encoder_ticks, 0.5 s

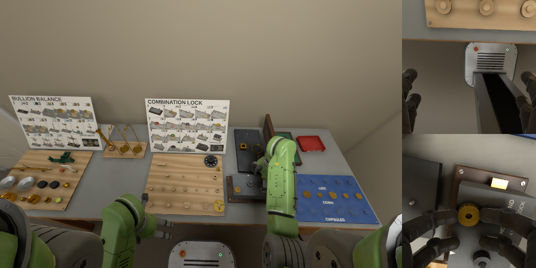R joints 11 -35 72 65 135 127 -68, 413 -263 71, 0 0 -100, -98 -20 0, 22, tips 18 -19 131, 18 19 131, -18 19 130, -18 -19 130. L joints -6 -47 16 148 112 157 -152, 188 187 121, 0 0 -100, 0 -100 0, 126, tips 18 74 147, 18 -74 147, -18 -74 147, -18 74 147. Torso joints 790. Base. Camera 105 2 800, 61 1 -79, 2 -100 0
2174,1649,2869,2783,3579,3496,1276,22,18,-19,131,18,19,131,-18,19,130,-18,-19,130,1985,1508,2227,3729,3325,3833,316,126,18,74,147,18,-74,147,-18,-74,147,-18,74,147,790,0,0,2048

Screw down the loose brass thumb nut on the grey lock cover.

2175,1648,2867,2784,3581,3493,1268,25,18,-22,131,18,20,131,-18,10,130,-18,-10,131,1985,1508,2227,3729,3325,3832,317,126,18,74,147,18,-74,147,-18,-74,147,-18,74,147,790,0,0,2048
